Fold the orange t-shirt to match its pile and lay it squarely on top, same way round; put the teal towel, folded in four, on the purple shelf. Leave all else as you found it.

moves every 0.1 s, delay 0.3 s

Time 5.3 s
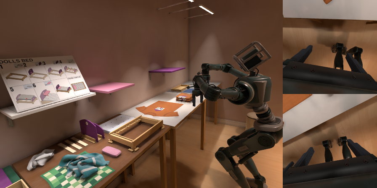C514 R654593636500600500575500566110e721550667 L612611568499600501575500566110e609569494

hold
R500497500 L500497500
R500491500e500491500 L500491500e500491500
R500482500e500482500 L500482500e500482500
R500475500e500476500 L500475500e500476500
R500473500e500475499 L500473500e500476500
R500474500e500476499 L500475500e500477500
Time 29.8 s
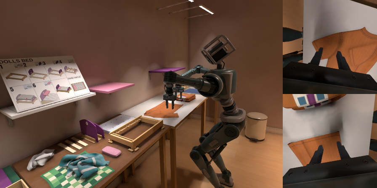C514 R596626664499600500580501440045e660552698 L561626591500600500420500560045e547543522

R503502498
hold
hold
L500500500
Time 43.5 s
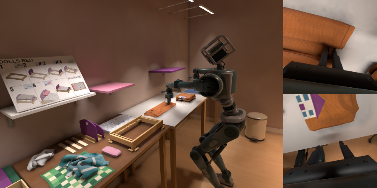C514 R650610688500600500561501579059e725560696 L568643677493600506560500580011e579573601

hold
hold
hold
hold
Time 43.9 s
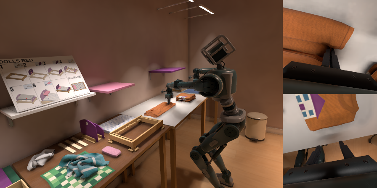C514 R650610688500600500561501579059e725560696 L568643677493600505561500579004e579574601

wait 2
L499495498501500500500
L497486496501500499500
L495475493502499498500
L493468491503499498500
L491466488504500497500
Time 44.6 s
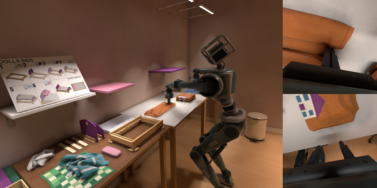C514 R650610689500600500561501579059e724560696 L568642677493600506561499579004e576572600

L490467487504500496500
L488468484505500496500
L487469482506500495500
L485472480506500495500
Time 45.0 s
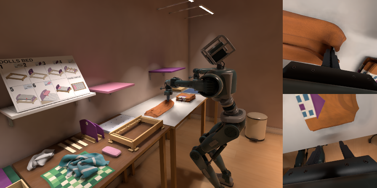C514 R650610689500600500561501579059e725560696 L565631673496599510560495580004e569566594

L484476479506500495500
L484480478507500495500
L483482476508500494500
L481484474508500493500
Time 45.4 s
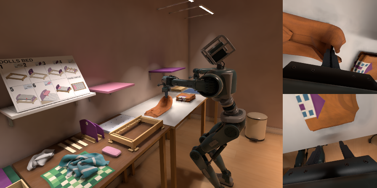C514 R650610688500600500561501579059e725560696 L560618666502598518560484579004e558560581

L480486473508500493500
L480489473508500494500
L480491472508500494500
L480495472508500493500
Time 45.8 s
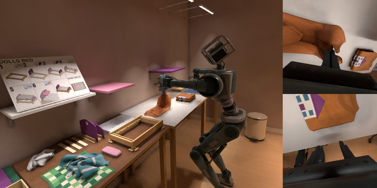C514 R650610689500600499561501579059e725560696 L551609655511595530557470576004e547560561

L480499473509500493500e494509461
L480505473509500494500
L480509473508500494500
L480514473508500493500
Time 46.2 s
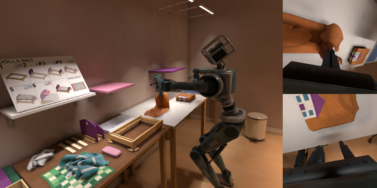C514 R650610689500600499561501579059e725560696 L542606643520589541554456572004e543563545

L480516474508500494500
L481518475508500494500
L482518476507500494500
L483520477507500495500
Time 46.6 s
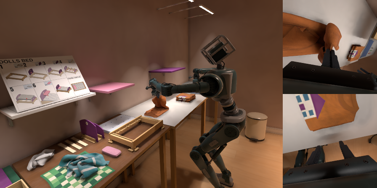C514 R650610689500600499561501579059e725560696 L534610632528582551549443565004e543571532

L484523478506500496500
L485525479506500496500
L486527480505500496500
L486528481505500496500e504512494
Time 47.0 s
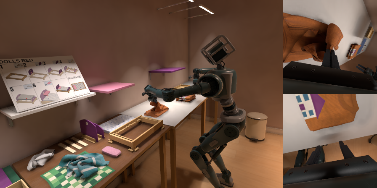C514 R650610689500600500561501579059e725560696 L526618622534574559545433559004e545578524

L488528484505500497500
L490524487504500498500
L494518491502500498500
L497509496
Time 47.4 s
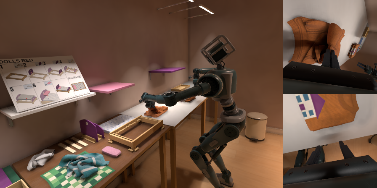C514 R650610689500600500561501579059e725560696 L520630614538567564541426553004e546583521

L499503499
hold
hold
hold
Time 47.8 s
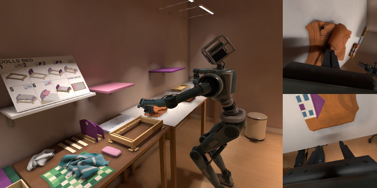C514 R650610689500600500561501579059e725560696 L518636611539564566539424551004e547586521

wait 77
L498500496
L496499492
L493499489
L492500489
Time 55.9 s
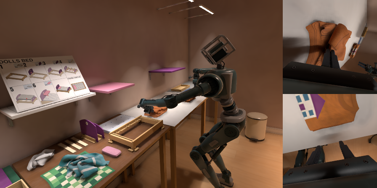C514 R650610689500600500561501579059e725560696 L518636611539564566539424552004e547586521

L492501489
L493502491
L496502494
hold
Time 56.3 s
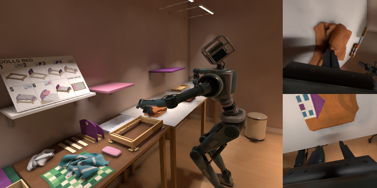C514 R650610689500600500561501579059e725560696 L514636606539564566539424552004e547586520

hold
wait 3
L500500500501500500527
L499499499
L499498498
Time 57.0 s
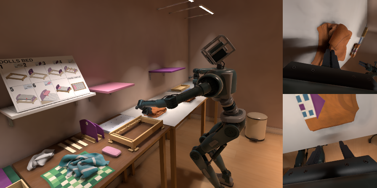C514 R650610689500600500561501579059e725560696 L513636605539564566539424552004e547586520

L497496496
L496494494
L493492491
L491490488
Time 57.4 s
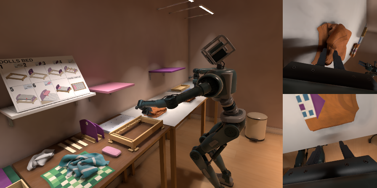C514 R650610689500600500561501579059e725560696 L513636604539564566539423551027e547586519

L489485486
L490482487
L494487492
L498495497
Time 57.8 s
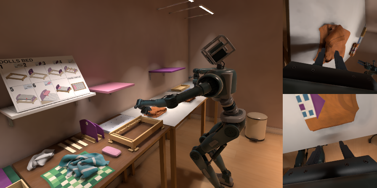C514 R650610689500600500561501579059e725560696 L510633601539564566539423551031e547585518

hold
hold
R491499494501500501486 L500496501498499501516
R481498486502500503500 L500491502497499503500
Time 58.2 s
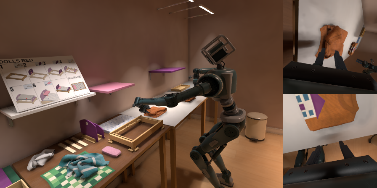C514 R650610689500600500561501579059e725560696 L508628597539564566539423551031e547583517

R469497477504500506500 L500485504495499505500
R461496472504500508500 L501482506494499506500e498483496
R456497469504500509500 L501480509493499507500
R456498469504500509500e453478507 L502483510493499507500
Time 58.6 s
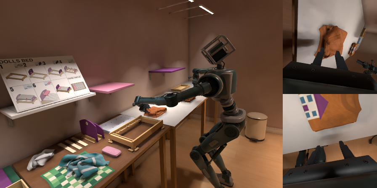C514 R645609685497600502561500579059e718557699 L508625598537567565540426554045e547580516

R455499469505500509500 L502487511493499507500
R455499469505500509500 L503491512493499507500
R454500469504500509500 L503494515492499508500
R454501470503500508500 L503496517492499508500
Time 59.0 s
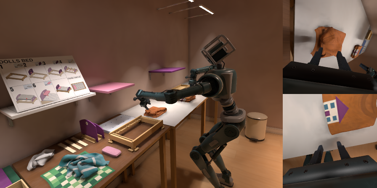C514 R626608673485599509561502580045e698548702 L509618602528576558546436561047e546574516

R453502471503501508500e443489488 L503498520491499509500
R452504470503501508500e444490484 L503499522491499509500
R452505471503500509500 L505499525491500509500
R452507471503500509500 L505498527491500509500
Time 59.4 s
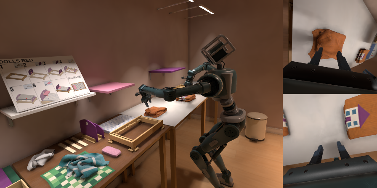C514 R607608660474596515560504580045e674544700 L510615608518585550552449568047e544571521

R453508472503501508500 L507499529490499509500
R453509473504501508500 L508499530491499509500
R454509475504500508500 L509499530491499509500
R456511477504500508500 L510501530491500509500e502489536
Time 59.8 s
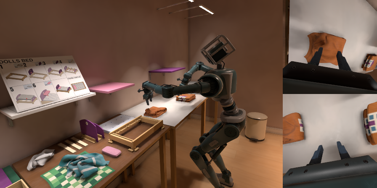C514 R587611648463591519560508579045e652543691 L512615618506592538557466574047e543567533

R458513479503501508500 L512504531490500510500e504489541
R461516481502501507500 L514510531489500511500e507493544
R463522482502500507500 L517520532488500511500e511498548
R465526485502500506500 L519529532488500511500
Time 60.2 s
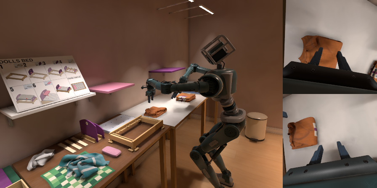C514 R569615637454586524560510579045e635547680 L516615631493597525560484578047e544563548

R472524488502500505500 L517528529490500510500
R480519493501501504500 L513523521493500508500
R489511497 L507512511496500504500
hold
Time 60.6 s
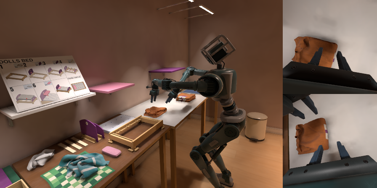C514 R553624629447581527560513579045e625555669 L523624644478597509561507579047e550564568

hold
L500500500
hold
hold
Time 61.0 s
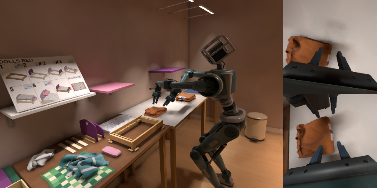C514 R550628628445579527560514579045e624558667 L526628648472596504560514579047e552565573

R500500501
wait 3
R500503501 L500503500
R500506501 L500507500
R500510501 L500512500
R500513500 L500515500
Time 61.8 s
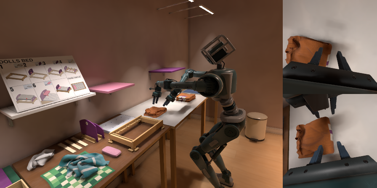C514 R550628628445579527560514579045e624558668 L526628649473596504560514579047e552566573

R500515500 L500517501
R500516501 L501517501
R499516501 L501516500
R499516501 L500515500
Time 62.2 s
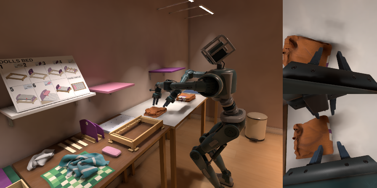C514 R550633628445579527560514579045e623561667 L526634649473596504560514579047e552569573

R499513500 L500513500
R500510501 L500510500
hold
hold
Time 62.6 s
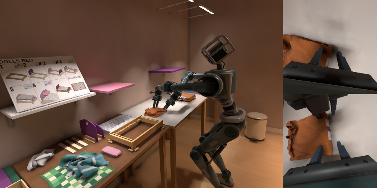C514 R549639629445579527560514579045e623565666 L526640649473596504560514579047e553572574

L500501500
hold
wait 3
R498501498501500499460 L498501497500500500460
R496501495501500499460 L496501494500500500460
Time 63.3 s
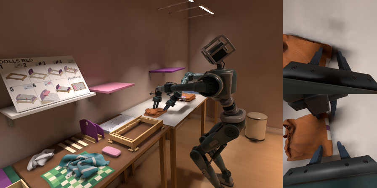C514 R549641629445579527560515579046e623566667 L526642649473596504560514579047e553573574

R495501493500500500460 L494501493500500500460
R495501494500500500465 L495501494
R496502496 L496501495e497498495
R497502497 L496502496e498498497
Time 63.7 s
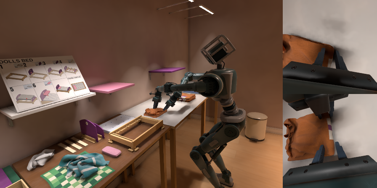C514 R548640627445579527560514579026e622566665 L525642647472596504560515579023e552573573

Le500497498
hold
hold
L499503499
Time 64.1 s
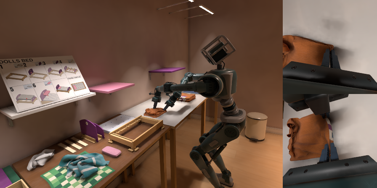C514 R547640626445579528560514579006e621566663 L524641646472596504560514579005e552572571

R500503499
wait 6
R500497498500500499500 L498496498501500499500
R499490497 L498488497
R498480496501500498500 L497477496502499499500
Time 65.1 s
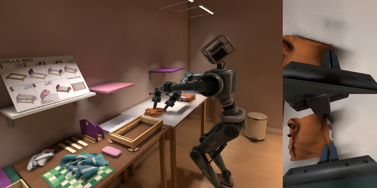C514 R546640626445579528560514579006e621566663 L524641646472596504560514579005e552571571

R498471496502500498500 L498469497502500499500
R499468496503500498500 L498465497502500498500
R500468497503500498500 L499465498502500498500
R500467498503500498500 L500466498502500498500
